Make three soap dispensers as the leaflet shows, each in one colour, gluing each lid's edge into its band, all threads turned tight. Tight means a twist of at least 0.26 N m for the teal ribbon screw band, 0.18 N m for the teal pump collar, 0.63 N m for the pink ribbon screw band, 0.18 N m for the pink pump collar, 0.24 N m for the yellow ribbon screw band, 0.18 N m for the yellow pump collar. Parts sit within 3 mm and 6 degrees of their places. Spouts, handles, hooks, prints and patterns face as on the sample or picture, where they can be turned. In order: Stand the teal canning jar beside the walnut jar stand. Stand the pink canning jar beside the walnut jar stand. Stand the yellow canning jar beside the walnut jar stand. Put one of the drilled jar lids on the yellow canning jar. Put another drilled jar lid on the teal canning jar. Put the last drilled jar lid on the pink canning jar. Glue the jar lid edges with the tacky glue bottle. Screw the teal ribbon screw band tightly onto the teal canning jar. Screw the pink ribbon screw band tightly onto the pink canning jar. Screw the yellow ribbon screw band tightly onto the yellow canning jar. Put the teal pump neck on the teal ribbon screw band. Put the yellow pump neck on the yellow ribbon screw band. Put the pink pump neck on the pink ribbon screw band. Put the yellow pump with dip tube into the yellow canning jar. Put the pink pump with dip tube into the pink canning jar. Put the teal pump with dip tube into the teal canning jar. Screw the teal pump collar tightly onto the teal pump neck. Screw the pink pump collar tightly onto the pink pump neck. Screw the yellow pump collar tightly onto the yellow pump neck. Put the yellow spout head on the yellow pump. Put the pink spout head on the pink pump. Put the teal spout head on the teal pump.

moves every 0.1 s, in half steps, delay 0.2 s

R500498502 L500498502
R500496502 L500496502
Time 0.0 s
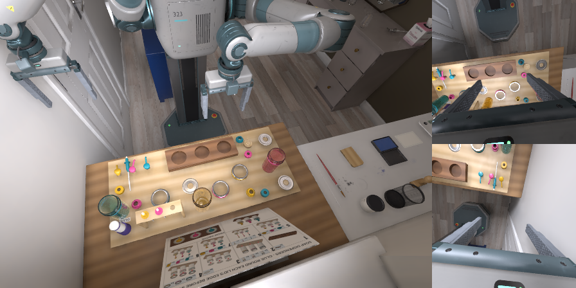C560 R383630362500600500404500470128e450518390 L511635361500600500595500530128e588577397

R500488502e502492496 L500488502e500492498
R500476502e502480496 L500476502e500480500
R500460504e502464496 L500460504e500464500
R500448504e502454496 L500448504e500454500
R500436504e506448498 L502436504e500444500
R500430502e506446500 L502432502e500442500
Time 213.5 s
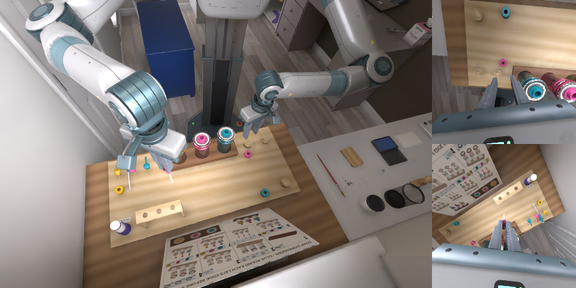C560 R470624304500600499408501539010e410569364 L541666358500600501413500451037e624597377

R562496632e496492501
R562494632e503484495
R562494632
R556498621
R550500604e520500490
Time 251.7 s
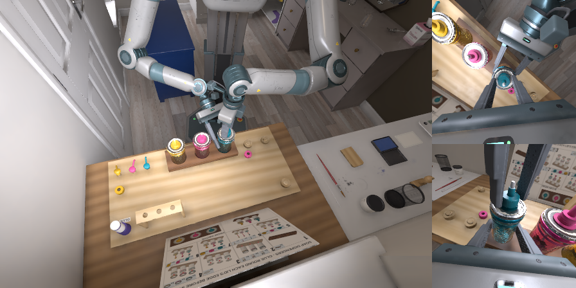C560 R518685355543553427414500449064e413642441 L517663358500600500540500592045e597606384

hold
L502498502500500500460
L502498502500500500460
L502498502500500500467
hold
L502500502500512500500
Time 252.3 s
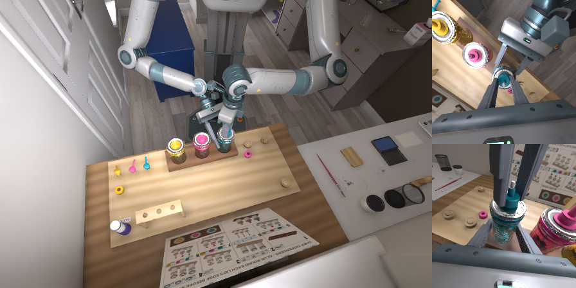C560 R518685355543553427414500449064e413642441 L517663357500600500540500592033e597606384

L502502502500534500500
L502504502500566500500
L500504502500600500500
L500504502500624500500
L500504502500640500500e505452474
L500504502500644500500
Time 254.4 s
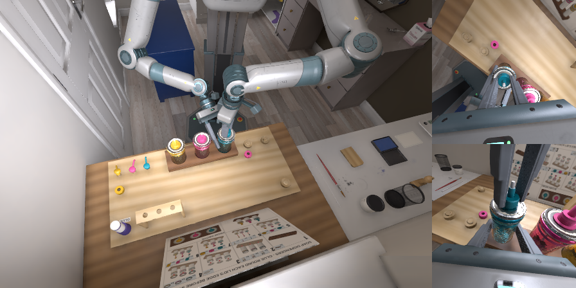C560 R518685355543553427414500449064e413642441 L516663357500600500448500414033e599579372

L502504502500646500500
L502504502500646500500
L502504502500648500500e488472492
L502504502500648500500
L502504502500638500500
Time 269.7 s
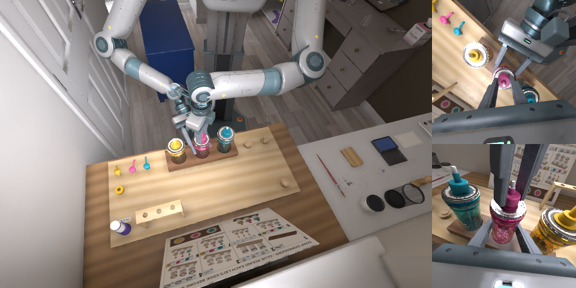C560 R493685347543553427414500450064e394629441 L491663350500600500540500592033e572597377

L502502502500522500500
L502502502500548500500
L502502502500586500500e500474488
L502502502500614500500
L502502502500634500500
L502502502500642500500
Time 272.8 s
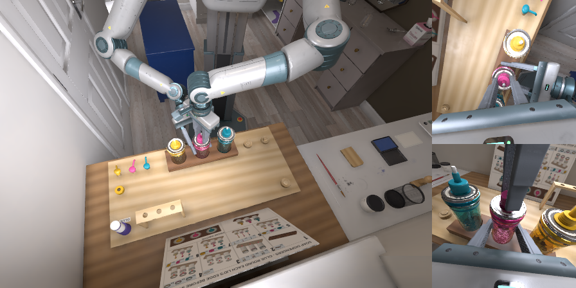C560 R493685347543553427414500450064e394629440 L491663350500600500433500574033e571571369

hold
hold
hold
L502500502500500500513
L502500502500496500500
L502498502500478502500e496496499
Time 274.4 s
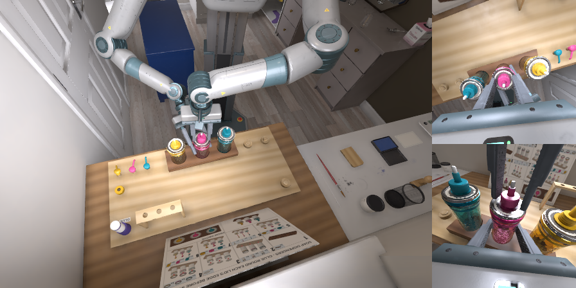C560 R493685347543553427414500450064e394629441 L491663349500600500403500477046e572574369

L502498502500354500500
L503498504500354500500
L503498504500354500500e499522506
L502498502500354500500
L502498502500354500500
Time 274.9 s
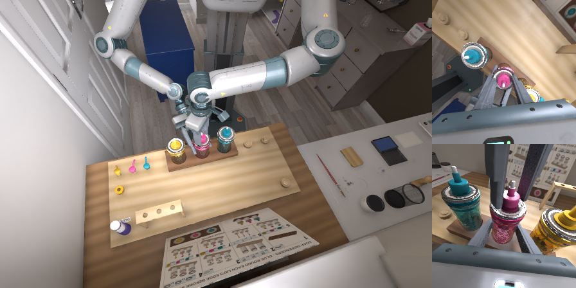C560 R493685347543553427414500450064e394629441 L491663349500600500467500406046e572578370

L502500502500354500500
L502498502500354500500e497522507
L503498504500354500500
L503498504500354500500
L503498504500354500500
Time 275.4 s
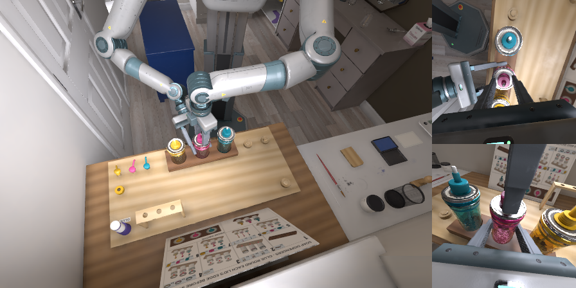C560 R493685347543553427414500450064e394629441 L491663349500600500562500422046e573583372

L500498502500354500500
L500498502500354500500e494530511
L500498502500354500500
L503498504500354500500
L502498502500358500500
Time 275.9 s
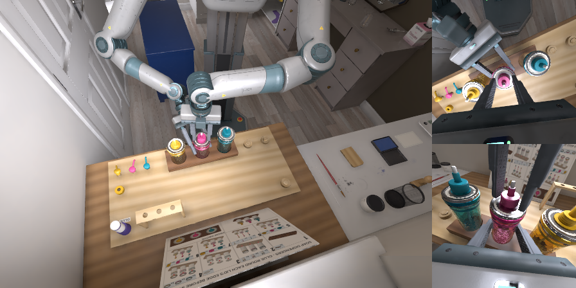C560 R493685347543553427414500450064e394629441 L491663349500600500599500511046e573589374

L503500504500378500500e495528513
L502498502500402500500
L502498502498438500500
hold
hold
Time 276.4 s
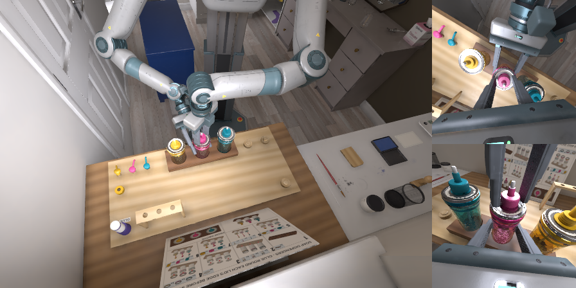C560 R493685347543553427414500450064e394629441 L491663349500600501552500585046e572595377

hold
hold
hold
L503498504500500500460
L503498504500500500460
L503498504500500500463
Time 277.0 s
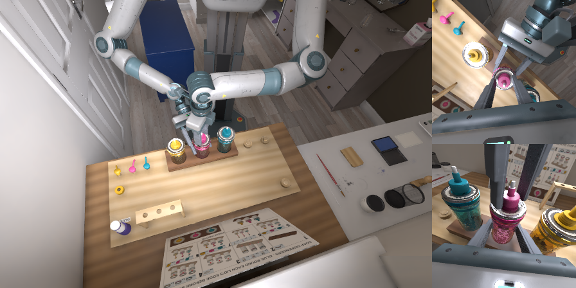C560 R493685347543553427414500450064e394629441 L491663349500600500540500592046e572596377

hold
L500500502500512500500
L500502502500534500500
L500502502500566500500
L502504502500600500500
L502504502500624500500e499468486
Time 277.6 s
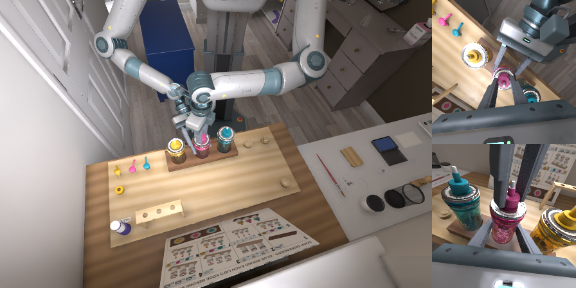C560 R493685347543553427414500450064e394629441 L491663350500600500545500589033e572596377

L502504502500640500500
L502504502500644500500
L502504502500646500500
L502504502500646500500e495466487
L502504502500648500500
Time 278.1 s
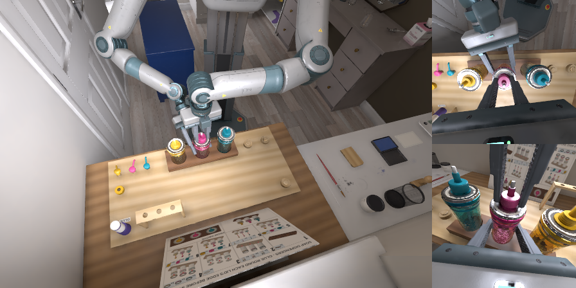C560 R493685347543553427414500450064e394629440 L491663349500600500595500530033e573590375

L502504502500648500500
L502504502500648500500
L502504502498648500500e494474491
L502504502498648500500
L502504502498648500500
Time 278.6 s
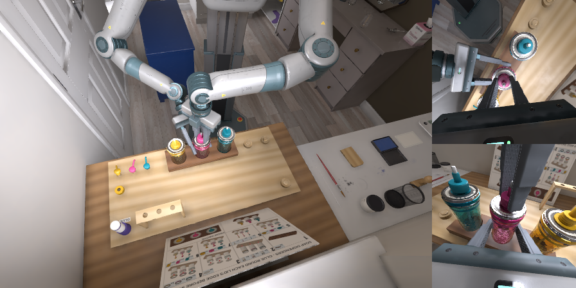C560 R493685347543553427414500450064e394629440 L491664349500600501576500435033e573584372

L502504502500646500500
L502504502500646500500e493476493
L502504502500648500500
L502504502498648500500
L502504502498648500500
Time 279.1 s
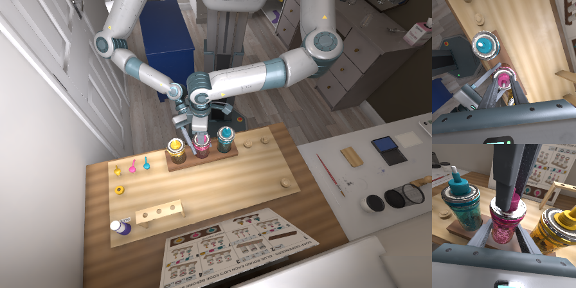C560 R493685347543553427414500450064e394629440 L491664350500600500486500401033e572579371

L502504502500648500500
L502504502500648500500e495482497
L502504502500648500500
L502504502500646502500
L502504502500646502500
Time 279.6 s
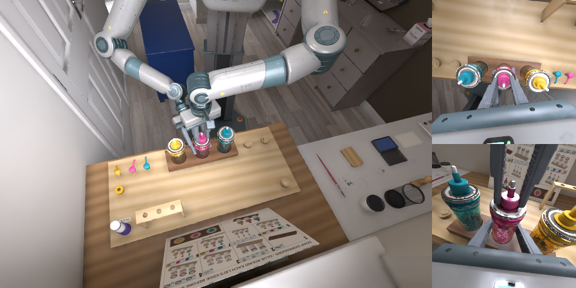C560 R493685347543553427414500450064e394629440 L491664350500600500409500459033e571575370

L502504502500648502500e495484497
L502504502500638500500
L501502504500616500500
L503502504500584500500
L503502504500552500500
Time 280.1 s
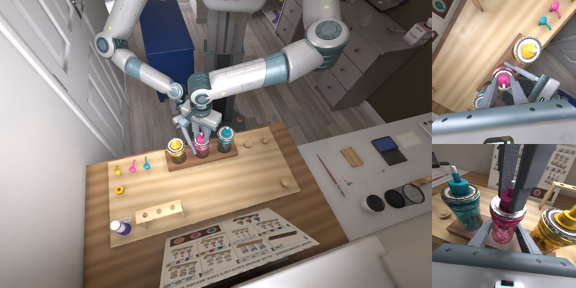C560 R493685347542553426413500450064e395630441 L491664349500600500415500553033e571571369

hold
hold
hold
hold
L503500504500498500514
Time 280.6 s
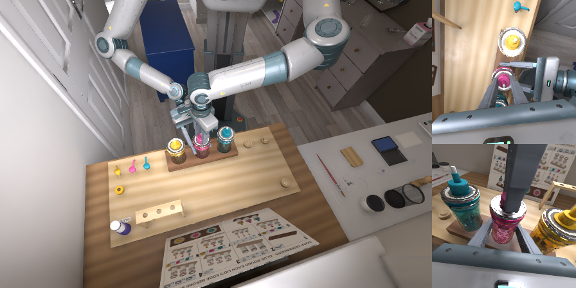C560 R493685347542553426413500450064e395630441 L491664349500600500440500580033e570571369

L503498504500496500500
L503490504500494500500
L502478502
L502460502
L500448502
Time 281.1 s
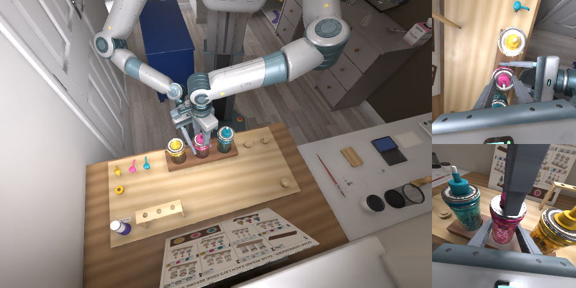C560 R493685347543553427414500450064e394629441 L491664350500600500439500579047e570571369

L500446502
L501458504
L503474504
hold
hold
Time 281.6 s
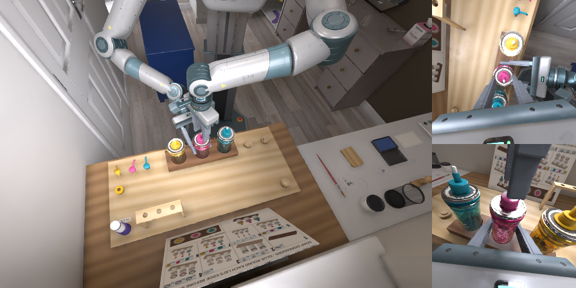C560 R493685347543553427414500450064e394629441 L491656350500600500438500579047e572566368

hold
hold
Le500510502
Le503536505
Le508558511
Le509574514
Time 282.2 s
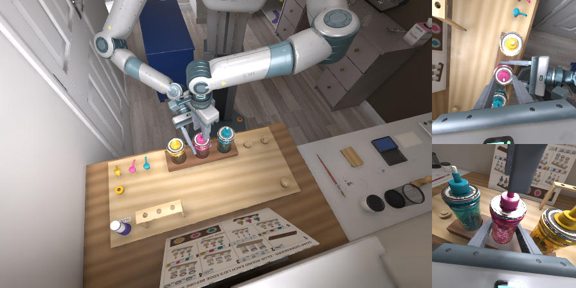C560 R493685347543553427414500450064e394629441 L491654350500600500438500579047e572565368

Le506578517
Le502576520
hold
hold
hold
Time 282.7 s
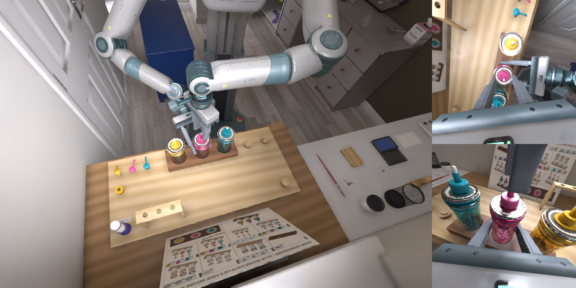C560 R493685347543553427414500450064e394629441 L491654350500600501438499579047e574578370

hold
hold
R502498502500500500518 L509494504500494500500
R501496504 L520488506500484500500
R497490513 L542478508498466500500
R489480527 L564472511498448500500
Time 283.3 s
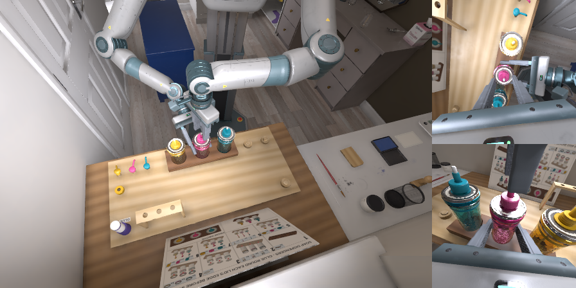C560 R493685347543553427414500450072e394629441 L491654350500600500438500578047e574581371

R475462548498498502500 L591470516500426500500
R466440562499496504500 L613474522500410500500
R469412557501492514500 L626484525500398500500
R477390539505488525500 L634496525500396500500
R486372519509480535500e454408407 L634504525502394500500
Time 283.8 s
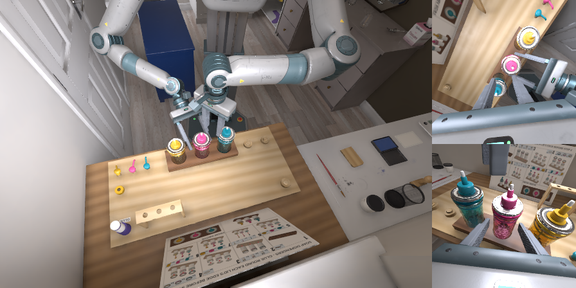C560 R490681353543553427414499449082e389626444 L504650351500600500414500550047e587582372

R485368505511474543500e462394385 L634510524502398500500
R464378485514468548500e463374381 L621510522502406500500
R440398467515464552500e464362393 L606510519502420500500
R411432447516464550500e461360418 L579506516500440498500
R394460432516464546500 L554504513500458498500
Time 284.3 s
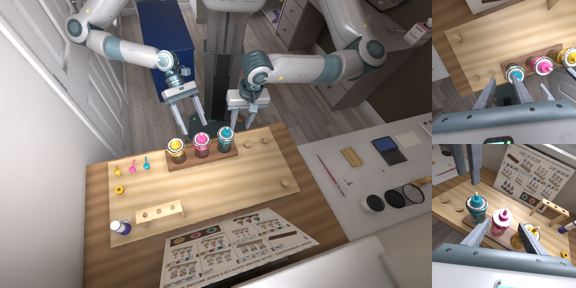C560 R485657357538566435423484438082e379608430 L530650356499600500402499482047e612587379

R383482420517464541500 L528500508500476498500
R378494415516466538500
R378504415516464536500
R379514417517464533500
R383528420517462533500
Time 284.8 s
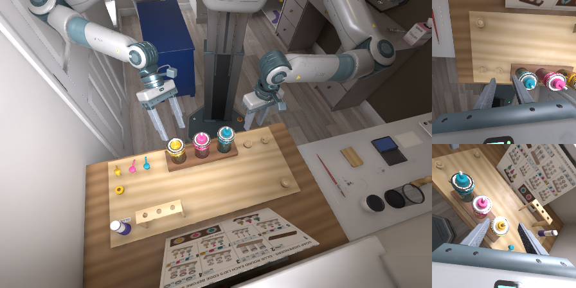C560 R465649343529583452449471419082e372584418 L541651358500600500412500453047e622589383

R388542423519462533500
R393562428519460533500
R398578431521460530500
R403590436520460529500
R408596439520460527500
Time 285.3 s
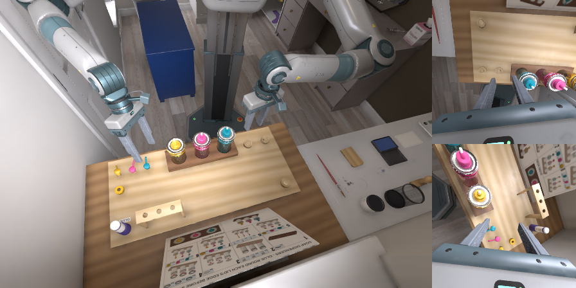C560 R441656327519593469478474406082e374577412 L541651358500600500412500453047e622589383

R411598443519460525500
R413596444521460522500
R420590449521464520500
R427582454518466519500
R442568465515472515500
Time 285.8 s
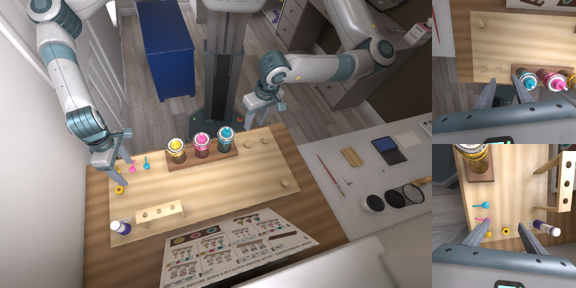C560 R422675314509599488508487401082e387582398 L541651358500600500412500453047e622589383

R456550474511478512500
R473530487506486509500
hold
R496504501
hold
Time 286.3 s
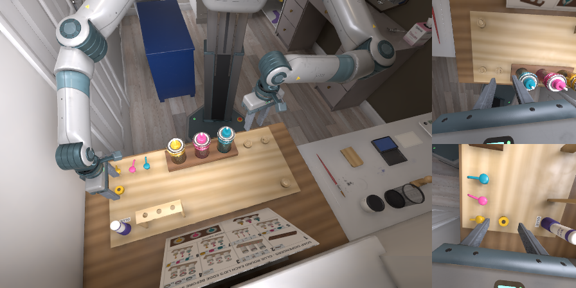C560 R410688306502600500527499404082e406588386 L541651358500600500412500453047e622589383

hold
hold
R503498504
hold
R503496505
hold
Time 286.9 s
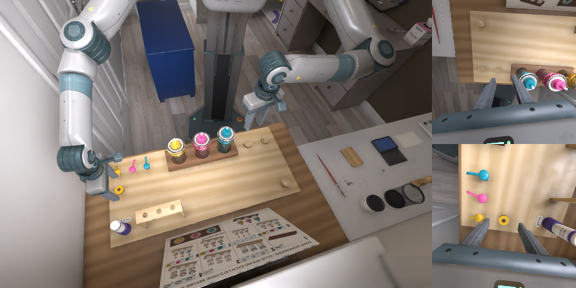C560 R409689306500600500529500404082e407589385 L541651358500600500412500453047e622589383

hold
hold
R503498504500500500465
R503508504
R505520505
R505534505
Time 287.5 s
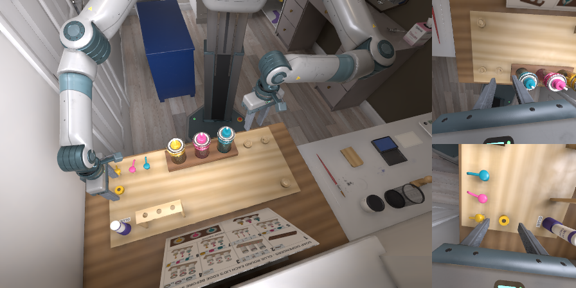C560 R409689306500600500529500404067e407589386 L541651358500600500412500453047e622589383

R505544505
R503544505
R501534506
R503518504
hold
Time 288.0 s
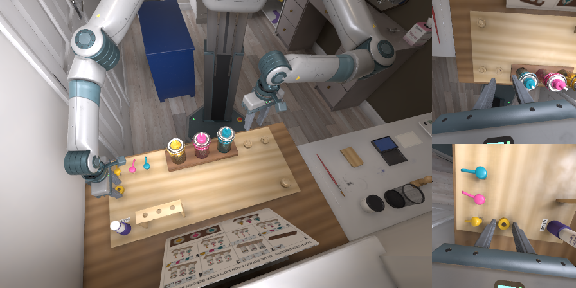C560 R410697306501600500529500404047e413593384 L541651358500600500412500453047e622589383

hold
hold
hold
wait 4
R501494506500500500460 L503498504500500500536
R501494504500500500460
